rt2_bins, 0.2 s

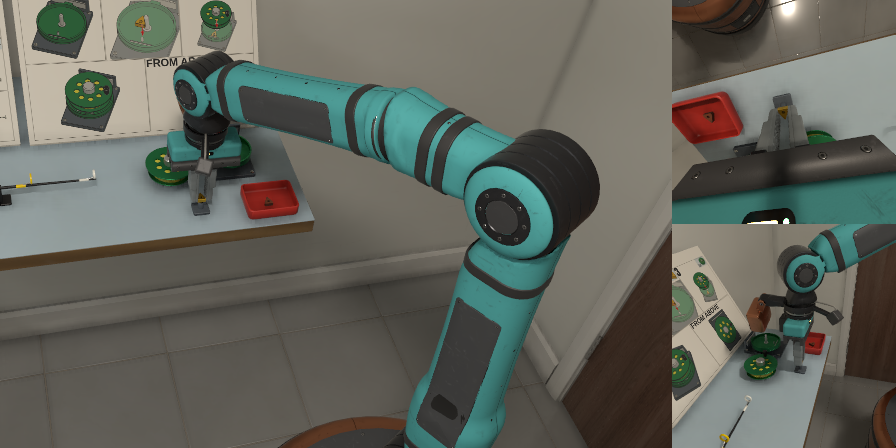R 397 435 38, 0 0 -100, -39 92 0, 13. Camera -626 282 1030, 71 -6 -70, 8 -98 16

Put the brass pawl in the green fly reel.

0 142 125 141 128 128 128 255
